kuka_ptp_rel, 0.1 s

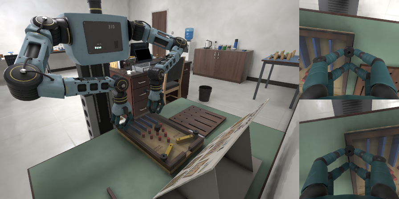R joints 53 33 -92 113 52 -82 0, 324 -69 843, 0 0 -100, 11 99 0, 19, tips 19 -16 130, 19 18 131, -19 5 126, -19 -5 126. L joints 62 50 -103 121 55 -72 -4, 322 154 841, 0 0 -100, -11 99 0, 18, tips 19 17 130, 19 -18 131, -19 -4 126, -19 6 126. Torso joints 782. Base. Camera 859 -374 1256, -68 61 -41, 67 74 -2

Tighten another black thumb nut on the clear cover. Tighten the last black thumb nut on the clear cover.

R: PTP_REL {A1 -0.63, A2 0.41, A3 0.58, A4 0.35, A5 -0.31, A6 -0.27, A7 5.30}
R: GRIP(3.9)
L: PTP_REL {A1 0.77, A2 -0.57, A3 -0.72, A4 -0.07, A5 0.35, A6 -0.03, A7 -4.98}
L: GRIP(3.5)
